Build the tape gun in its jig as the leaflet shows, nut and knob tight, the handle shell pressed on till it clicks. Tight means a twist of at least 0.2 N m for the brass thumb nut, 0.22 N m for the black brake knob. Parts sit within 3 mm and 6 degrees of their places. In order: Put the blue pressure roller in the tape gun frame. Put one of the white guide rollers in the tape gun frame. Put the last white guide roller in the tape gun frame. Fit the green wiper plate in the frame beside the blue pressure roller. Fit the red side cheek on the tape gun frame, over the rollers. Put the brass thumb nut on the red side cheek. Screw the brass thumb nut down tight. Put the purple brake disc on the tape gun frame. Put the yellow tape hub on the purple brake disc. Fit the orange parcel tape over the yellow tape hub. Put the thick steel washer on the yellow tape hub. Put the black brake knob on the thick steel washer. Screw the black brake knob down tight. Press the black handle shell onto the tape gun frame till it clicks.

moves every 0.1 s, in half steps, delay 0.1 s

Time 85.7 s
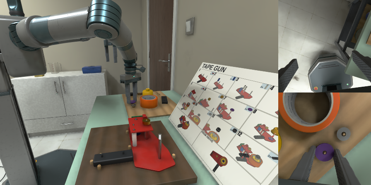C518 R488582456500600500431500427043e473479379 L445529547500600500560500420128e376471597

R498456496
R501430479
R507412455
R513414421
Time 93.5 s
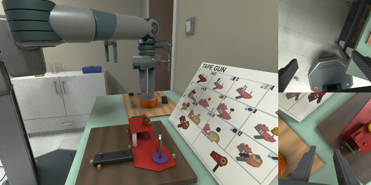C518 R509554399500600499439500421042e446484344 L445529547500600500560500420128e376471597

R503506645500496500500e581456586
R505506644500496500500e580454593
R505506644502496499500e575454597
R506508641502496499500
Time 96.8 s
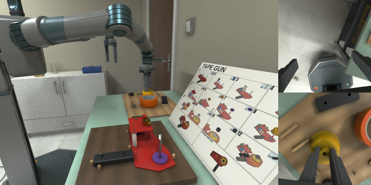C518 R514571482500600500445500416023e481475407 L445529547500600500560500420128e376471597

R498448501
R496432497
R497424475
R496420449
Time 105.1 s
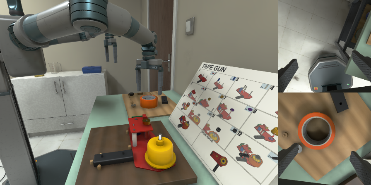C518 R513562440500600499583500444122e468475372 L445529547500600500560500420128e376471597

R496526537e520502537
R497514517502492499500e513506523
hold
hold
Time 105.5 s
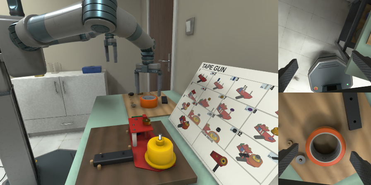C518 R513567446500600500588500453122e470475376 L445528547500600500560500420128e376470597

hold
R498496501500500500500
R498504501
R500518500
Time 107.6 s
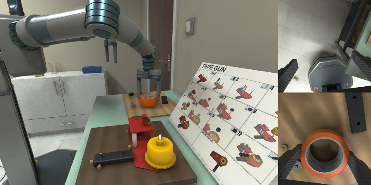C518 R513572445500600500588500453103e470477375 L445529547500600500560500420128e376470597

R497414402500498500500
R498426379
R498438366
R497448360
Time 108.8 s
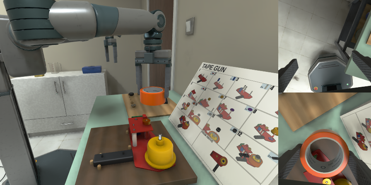C518 R514548382500600501589500455103e439489338 L445529547500600500560500420128e376471597

R497486351
R497490351
R497496351497498499500
R497502360
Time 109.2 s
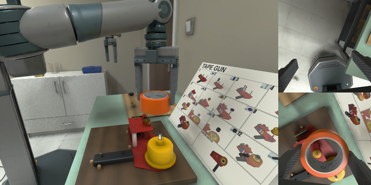C518 R514546358500600501590501455103e432493333 L445529547500600500560500420128e376471597

R498510370
R498514399
R499516432
R499512465e501508502
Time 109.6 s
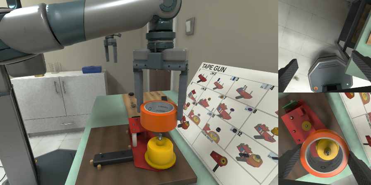C518 R514548338500600501590501456103e429494332 L445529547500600500560500420128e376471597

R498506486e501504502
Re506504504
hold
hold
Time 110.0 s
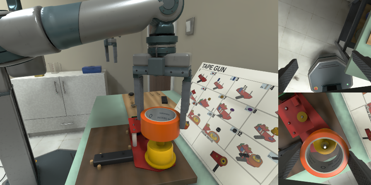C518 R514550335500600500590500456103e429496332 L445529547500600500560500420128e376471597

hold
R498516501
R498536501
R498550501
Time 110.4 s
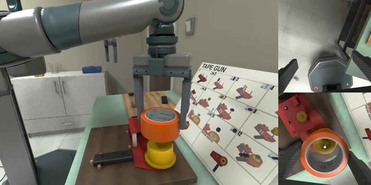C518 R514552335500600500590500456103e429496332 L445529547500600500560500420128e376471597

R498550501
R498540501
R498534501
R496540502
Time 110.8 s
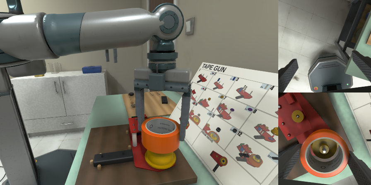C518 R514560335500600500590500456103e429496331 L445529547500600500560500420128e376471597

R496550502
R498550501e506502504
R498542501e509506505
R497524499
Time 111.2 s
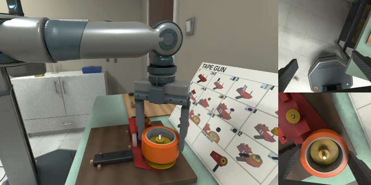C518 R514568335500600500590500456103e429497331 L445529547500600500560500420128e376471597

hold
hold
hold
R496498502500500500510
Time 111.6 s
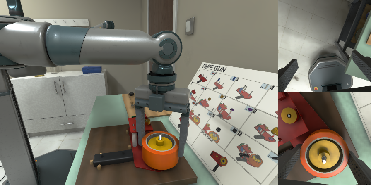C518 R514571335500600500590500456103e428497331 L445529547500600500560500420128e376471597

hold
hold
hold
R497496499
R497486499
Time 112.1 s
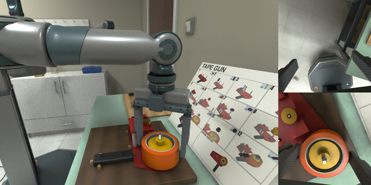C518 R514571335500600500590500456113e429497331 L445529547500600500560500420128e376471597

R498472501
R496456502
R495442504
R491438522
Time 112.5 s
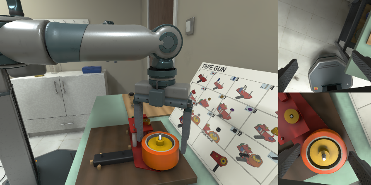C518 R514565335500600500590500456113e428497331 L445529547500600500560500420128e376471597

R487440546
R479452581500498500500e500502500
R474466608e503500501
R469478626500498500500e506500504
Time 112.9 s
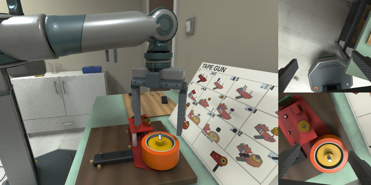C518 R512557346500600500590500457113e427497331 L445529547500600500560500420128e376471597

R468488633e512498507
R468496637500498500500
R466502638501498502460
R466504638503498501460
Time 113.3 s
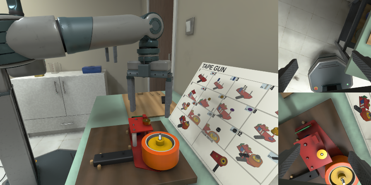C518 R507556367500600499590499457092e430496332 L445529547500600500560500420128e376471597

R466508638503498501460
R464512639503498501475
R467514640
R466518638
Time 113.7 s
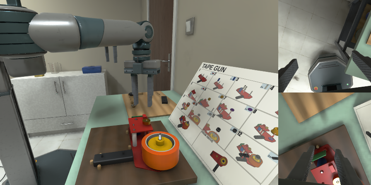C518 R502558390500600499591499458048e436491336 L445529547500600500560500420128e376471597

R465522636
R465524636502498499500
R467526635
R466532634
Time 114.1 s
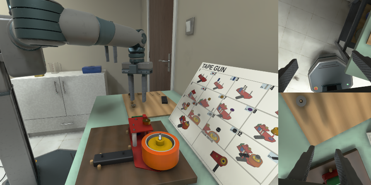C518 R497562412501600499591499459048e447485344 L445529547500600500560500420128e376471597

R467538631501498502500
R469546626
R472552618e575478593
R476552594502498499500e560484580
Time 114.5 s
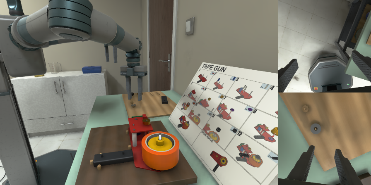C518 R493570432500600499591500460048e459481358 L445529547500600500560500420128e376471597

R482546564
R488532535
hold
hold
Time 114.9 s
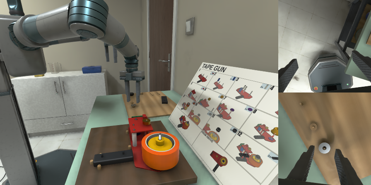C518 R491576441500600499592499460048e465480365 L445529547500600500560500420128e376471597

hold
hold
R499512503
R499524503503500501500
R499530503
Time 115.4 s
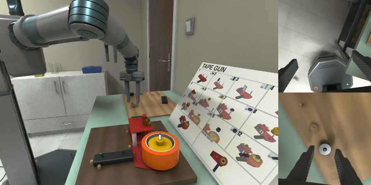C518 R491577441500600500592500460048e465480365 L445529547500600500560500420128e376471597

R498528501
R497518499
R497508499
hold
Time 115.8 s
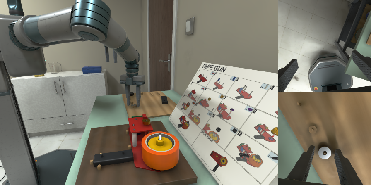C518 R491582441500600501592501460048e465481366 L445529547500600500560500420128e376471597

R498498501500500500477
hold
hold
hold
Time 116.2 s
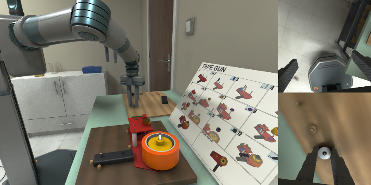C518 R491582441500600501592501460029e466481366 L445529547500600500560500420128e376471597

R497494499
R497478499499500498495
R498458496
R500436478
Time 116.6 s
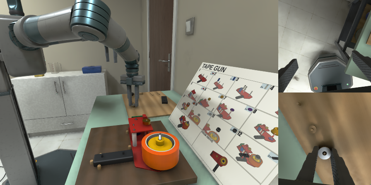C518 R491580441500600501592500460029e465481365 L445529547500600500560500420128e376471597

R507422455
R513422421
R519428396500498500500
R523442376
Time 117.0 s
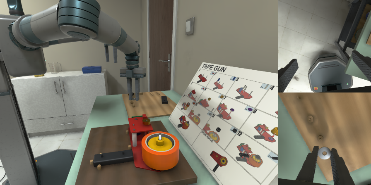C518 R493568430500600501592500461029e457481355 L445529547500600500560500420128e376471597

R526452368498498501500
R526460364
R526466364498498501500
R525470362e434534450
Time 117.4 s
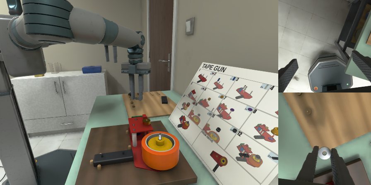C518 R498561409500600501592501462029e445486342 L445529547500600500560500420128e376471597

R525474362e441534455
R525478362e446530461
R527480361497498499500e455526471
R526482359e459524475
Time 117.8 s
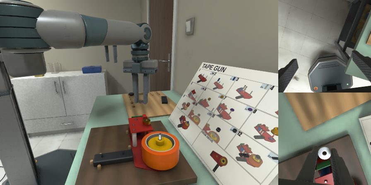C518 R503557386500600501593501462029e434491334 L445529547500600500560500420128e376471597

R528484358
R526486359
R526490359498498501500
R528494358
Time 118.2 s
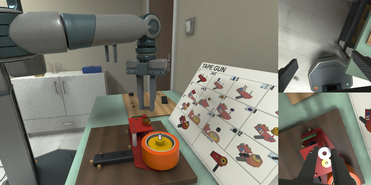C518 R508555363500600501593501463029e429494331 L445529547500600500560500420128e376471597

R527496361497498499500e497504499
R525500371
R522504388
R516508417
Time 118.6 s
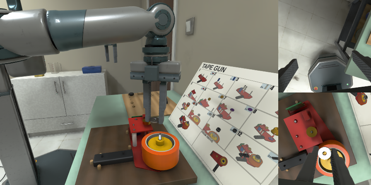C518 R512556341499600501593501464029e428494331 L445529547500600500560500420128e376471597

R511508448
R506504475
R502500490
hold
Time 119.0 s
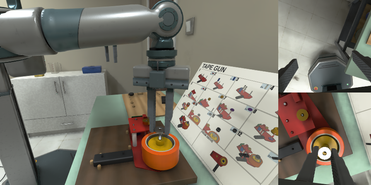C518 R514557335500600500593500464029e428494331 L445529547500600500560500420128e376471597

hold
hold
R498502501
R498508501
R498512501
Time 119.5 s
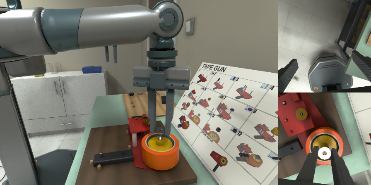C518 R514558335500600500593500464029e428494331 L445529547500600500560500420128e376471597

R496516502
R496518502
R496520502
R498520501
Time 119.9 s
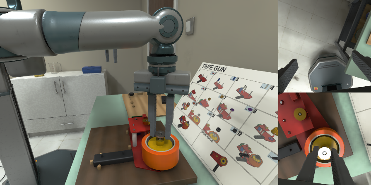C518 R514561335500600500593500464029e428494331 L445529547500600500560500420128e376471597

R498516501
R498510501
hold
hold
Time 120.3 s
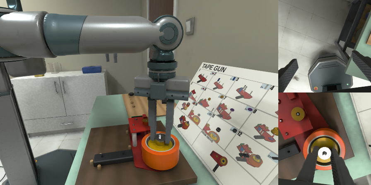C518 R514563335500600500593500464029e429494331 L445529547500600500560500420128e376471597

hold
hold
R496498500500500500510
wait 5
R498498501
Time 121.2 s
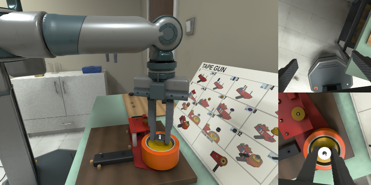C518 R514564335500600500593500464039e428494331 L445529547500600500560500420128e376471597

hold
R498494501
R496474502
R495454504e501502502
R492448521500496500500e501504502
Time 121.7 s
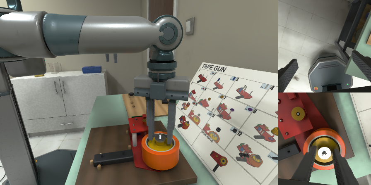C518 R514562335500600500593500464039e428494331 L445529547500600500560500420128e376471597

R489456547500492500500
R483470581500486500500
R477480611500482500500
R474488630500478500500
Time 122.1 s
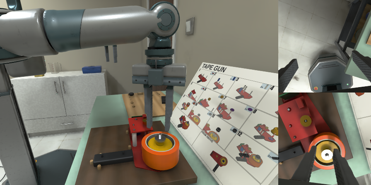C518 R513556343500600500595500469039e428494331 L445529547500600500560500420128e376471597

R471492638500478500500e515494508
R470498641503478501500e521494512
R471500643503478501500e531492518
R471502643503478501500
